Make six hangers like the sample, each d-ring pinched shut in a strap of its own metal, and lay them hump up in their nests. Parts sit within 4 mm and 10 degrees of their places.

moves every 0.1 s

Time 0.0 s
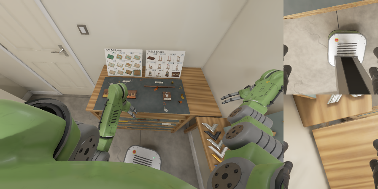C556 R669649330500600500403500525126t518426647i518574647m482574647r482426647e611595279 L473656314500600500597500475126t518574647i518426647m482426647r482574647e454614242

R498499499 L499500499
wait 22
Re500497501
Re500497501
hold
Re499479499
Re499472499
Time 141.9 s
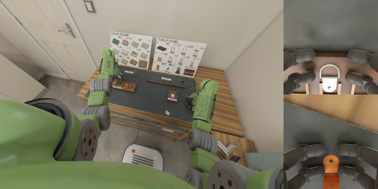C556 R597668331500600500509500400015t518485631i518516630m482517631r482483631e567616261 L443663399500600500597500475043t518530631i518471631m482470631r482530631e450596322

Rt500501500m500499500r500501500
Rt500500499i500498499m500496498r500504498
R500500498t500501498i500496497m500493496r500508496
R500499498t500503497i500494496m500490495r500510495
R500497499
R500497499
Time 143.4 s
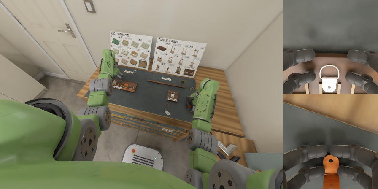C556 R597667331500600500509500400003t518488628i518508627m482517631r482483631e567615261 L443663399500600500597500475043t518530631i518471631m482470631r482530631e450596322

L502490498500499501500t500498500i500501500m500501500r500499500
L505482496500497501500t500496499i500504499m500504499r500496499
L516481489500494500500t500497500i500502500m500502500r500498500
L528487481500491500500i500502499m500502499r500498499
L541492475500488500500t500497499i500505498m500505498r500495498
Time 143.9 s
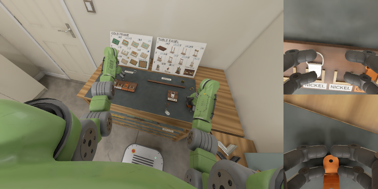C556 R597667331500600500509500400003t518488627i518508627m482517631r482483631e567615260 L451657394499600500599501485037t518527631i518473630m482473630r482527630e453597317

L549496471500486500500t500501500i500501500m500501500r500499500
L554499468500485500500t500499499i500504499m500504499r500496499
L557500467499484500500t500501501i500498502m500499502r500501502
L558500466499484500500m500499501r500501501
L557500466499484499500i500498501
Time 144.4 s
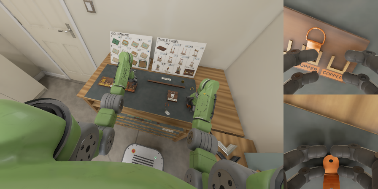C556 R597667331500600500509500400003t518488627i518508627m482517631r482483631e567615261 L478656378499600501599501512036t518526631i518474631m482474630r482526630e465606304

L557500466499484499500
L557499467499484500500
L557499467500484500500
L557500466500483499500
L556500466499483499500
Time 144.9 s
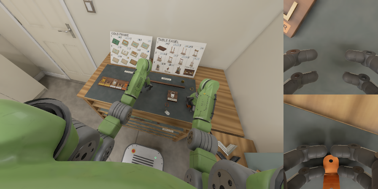C556 R597667331500600500509500400003t518488627i518508627m482517631r482483631e567615261 L508656361499600501591500540036t518526631i518474631m482474630r482526630e475611294

L556499467499484499500
L555499468500485500500
L554499468500485499500
L549499470500486499500
L544499473499487499500
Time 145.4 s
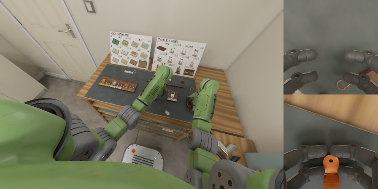C556 R597667331500600500509500400003t518488627i518508627m482517631r482483631e567615261 L535656346499600500578501563036t518526631i518474631m482474630r482526630e486613289

L537499478500489499500
R499499499 L530499482500491499500
L522499486500493499500
L516498490500495499500
R499499499 L508499494
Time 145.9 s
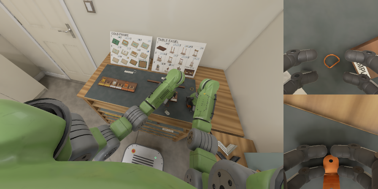C556 R597667331500600500509500400003t518488627i518508627m482517631r482483631e567615261 L548656338500600500568500573036t518526631i518474631m482474630r482526630e493613287

hold
hold
hold
hold
hold
L497500500
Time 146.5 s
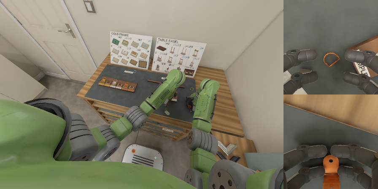C556 R597667331500600500509500400003t518488627i518508627m482517631r482483631e567615261 L549656338500600500569500573036t518526631i518474631m482474630r482526630e494613287

hold
hold
hold
L494506494
L490513490
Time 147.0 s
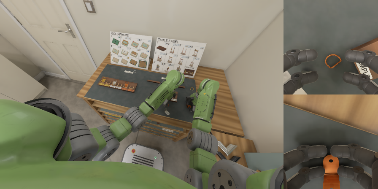C556 R597667331500600500509500400003t518488627i518508627m482517631r482483631e566615261 L547658337500600500569500573036t518526631i518474631m482474630r482526630e493614286

L488519487
L489521489
L492519493
L496514498
L495507504
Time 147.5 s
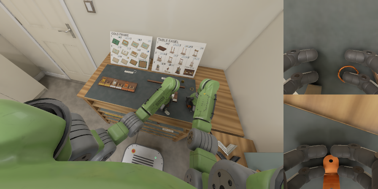C556 R597667331500600500509500400003t518488627i518508627m482517631r482483631e567615261 L543667334500600500569500573036t518526631i518474631m482474630r482526630e489621282

L490502509500501500500
L485499513
L482499515
L483499514
L487500511
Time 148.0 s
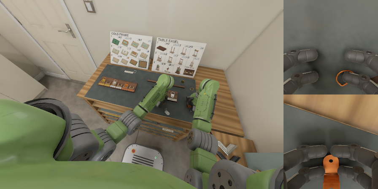C556 R597667331500600500509500400003t518488627i518508627m482517631r482483631e567615261 L536667341500600500569500572036t518526631i518474631m482474630r482526630e486621284

L495500505
L500499501
L502496499
L502492499
L501488499
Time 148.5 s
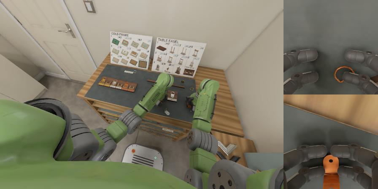C556 R597667331500600500509500400003t518488627i518508627m482517631r482483631e567615261 L536666342500600500569500572036t518526631i518474631m482474630r482526630e486620285

L500486499500497500500
L501486499500486500500
L503487500500474500500
L505488500500465500500
L505490500500462500500
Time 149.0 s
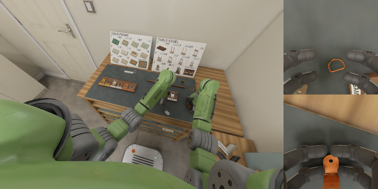C556 R597667331500600500509500400003t518488627i518508627m482517631r482483631e567615261 L538659342500600500537500593036t518526631i518474631m482474630r482526630e488618287

L505490501500462500500
L505491500499465500500
L503493500500478500500
hold
L499499499500499500500
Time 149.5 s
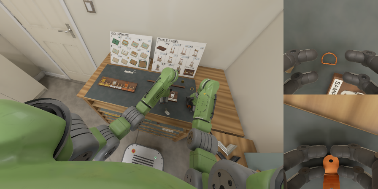C556 R597667331500600500509500400003t518488627i518508627m482517631r482483631e567615261 L540657342500600500497500600036t518526631i518474631m482474630r482526630e490617288

hold
L499501499
L499507499500503500500
L498515499500506500500
L498521498500507499500
L498521498500506499500
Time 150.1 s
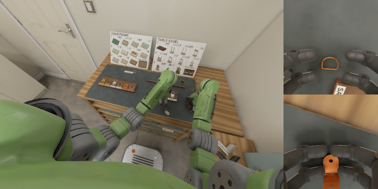C556 R597667331500600500509500400003t518488627i518508627m482517631r482483631e567615261 L540662342500600499504501600036t518526631i518474631m482474630r482526630e489620288

L498517499500504500500
L499512499t500496500i500503500m500503500r500498500
L499506499t500494500i500505500m500505500r500495500
L499502499i500505500
Li500505500m500505500r500495500
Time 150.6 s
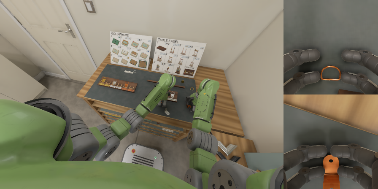C556 R597667331500600500509500400003t518488627i518508627m482517631r482483631e567615261 L540668342500600499507501600027t518521631i518478631m482478630r482522630e489623287

Lt500498500i500505500m500505500r500495500
Li500504500m500505500r500495500
L499499499t500497500m500500499r500501500
L499499499t500501499m500502499r500498499
Lt500500498i500503498m500505497r500495497
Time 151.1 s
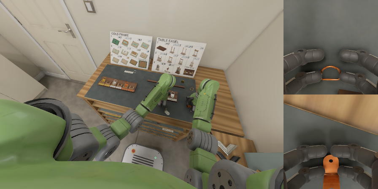C556 R597667331500600500509500400003t518488627i518508627m482517631r482483631e567615261 L540668342500600499507501600020t518519631i518483631m482479631r482521631e489623287

L499497499t500498498i500506497m500509497r500491497
Lt500495498i500508496m500511495r500489495
L499497499
Lt500498499
hold
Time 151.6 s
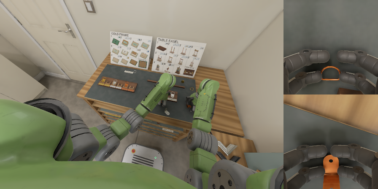C556 R597667331500600500509500400003t518488627i518508627m482517631r482483631e567615261 L540667342500600499507501600008t518515628i518491626m482480631r482521631e489622287

hold
R499488499500501500500 L499492500
R496477500500502500500 L498484500i500499500
R484472505500504499500 L492476503t500501501i500499501m500510496r500490496
R468477509500506499500 L485475507500502500500i500498501m500509496r500491496
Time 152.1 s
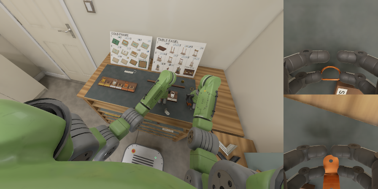C556 R593659333500600500505500400003t518488627i518508627m482517631r482483631e566612262 L538660343500600500508501600009t518515628i518491627m482480631r482521631e488620288

R451485515500508500500 L473480516t500501501
R440494518500509500500 L462489522500502500500t500501500m500508496
R434498521500510500500 L457494525500502500500r500492496e482490508
R433500521500510500500 L458496524500503500500e482490508
R435499520500510501500 L463496521500503500500m500509496r500491496e486492508
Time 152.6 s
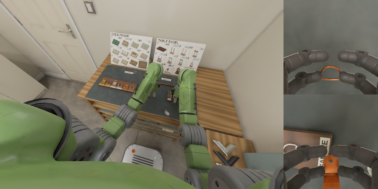C556 R563658342501600500488500401003t518488627i518508627m482517631r482483631e557613266 L520657354500600499512501599011t518516629i518489627m482480631r482521631e482616291

R438501518500510501500 L469498517t500499500i500501500m500510496r500490496e489496507
R445503517501509501500 L475497514
R454508514501507501500 L481497510500501501500m500510495r500490495
R470516509501505501500 L489498505
R484522504i500501500 Lm500510496
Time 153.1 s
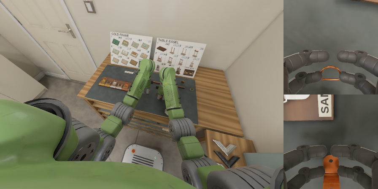C556 R540663350501600500475500403003t518488627i518508627m482517631r482483631e548614274 L510656360500600499514501599009t518515628i518490627m482480631r482521631e478614293

R495522500t500497501i500505501m500494496r500506496 L500499499501500500500t500501500i500499500m500509496r500490496
R500515499t500491503i500512503m500503499r500497499 L501499499r500491496
R501507499t500487503i500517504m500508500r500491500
R500502499500501500500t500489502m500509500r500490500
R500500499m500507501r500493501
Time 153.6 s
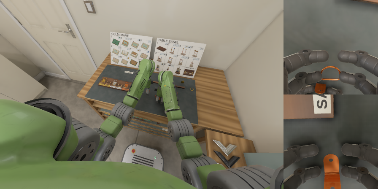C556 R539668350500600500474500403033t518475631i518524630m482524630r482475630e547617274 L510656360500600500514500599011t518516629i518489627m482480631r482521631e477614294

Rr500497500 Li500501500r500490496
Rm500501500 Lt500499500m500510496
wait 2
R501499499 Lm500509496
R503494498 Lt500501500i500499500r500491496
R507489497t500504500i500497500m500497500r500503500 L501499498
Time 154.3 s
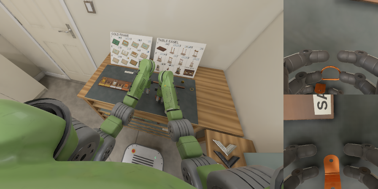C556 R539668350500600500475500403036t518474631i518526631m482526630r482474631e548617274 L510656360500600500514500599010t518516629i518490627m482480631r482521631e477614293

R514483495t500509500i500492500m500492500r500508500 L509501494500503500500m500508496
R521481494t500512500i500488500m500488500r500512500 L519502490500505500500
R529483491t500510500i500489500m500489500r500512500 L526503488500507500500m500509496
R535486490t500506500i500495500m500495500r500505500 L528503487500507500500
R536491490t500494499i500499499 L524504488500506500500r500490496
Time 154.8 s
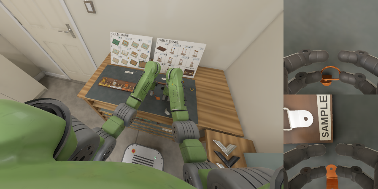C556 R551660347500600500474500403011t518487631i518514631m482514631r482486631e552615271 L519657356500600499523501597011t518516628i518489627m482480631r482521631e481615292

R533494491t500497499i500495498m500495498r500504498 L517504491500504500500t500499500i500501500
R527497492t500499500i500498500m500498500r500502500 L509502495m500510496
R520497494t500505500 L502500498500501499500m500510495r500490495
R511498496t500502500i500499500m500498500r500502500
Rt500504498i500494497m500494497r500506497 Lm500509496
